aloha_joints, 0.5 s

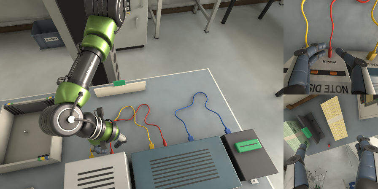R joints 24 42 37 -17 -116 -27, 569 -471 986, 0 0 -100, 100 0 0, 126, tips 0 -75 146, 12 74 147, -12 74 147. L joints -9 3 82 -38 -98 -66, 471 229 899, 6 2 -100, -25 97 0, 24, tips 0 21 145, 12 -20 147, -12 -20 147. Torso joints 822. Base. Camera 605 346 1456, -53 -4 -85, -7 100 0
[-0.160, 0.057, 1.424, -0.661, -1.712, -1.147, 0.19, 0.000, 0.021, 0.145, 0.012, -0.020, 0.147, -0.012, -0.020, 0.147, 0.422, 0.741, 0.642, -0.295, -2.019, -0.463, 1.00, 0.000, -0.075, 0.146, 0.012, 0.074, 0.147, -0.012, 0.074, 0.147, 0.822, 0.000, 0.000, 0.000]

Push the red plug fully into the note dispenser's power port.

[-0.278, -0.179, 1.871, -0.672, -1.928, -1.188, 0.19, 0.000, 0.021, 0.145, 0.012, -0.020, 0.147, -0.012, -0.021, 0.147, 0.421, 0.746, 0.632, -0.295, -2.015, -0.461, 1.00, 0.000, -0.075, 0.146, 0.012, 0.074, 0.147, -0.012, 0.074, 0.147, 0.822, 0.000, 0.000, 0.000]
